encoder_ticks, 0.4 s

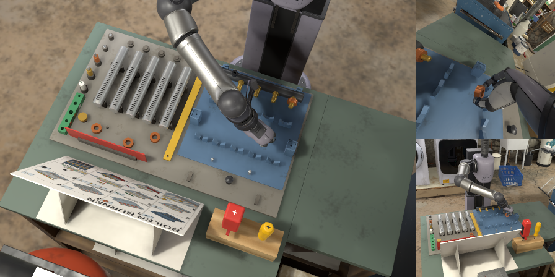R joints 91 26 78 82 -63 -52 -20, 497 57 80, -25 0 -97, 34 94 -9, 14, tips 13 21 104, 13 57 105, 5 38 53, -9 36 47. Torso joints 819. Base. Camera 1071 61 1344, -37 -11 -92, -33 94 3
3087,2348,2935,2985,1326,1458,1824,14,13,21,104,13,57,105,5,38,53,-9,36,47,819,0,0,2048

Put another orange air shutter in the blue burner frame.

2914,2348,3040,2893,1615,1212,1587,0,14,35,101,15,42,101,5,38,53,-9,36,47,819,0,0,2048
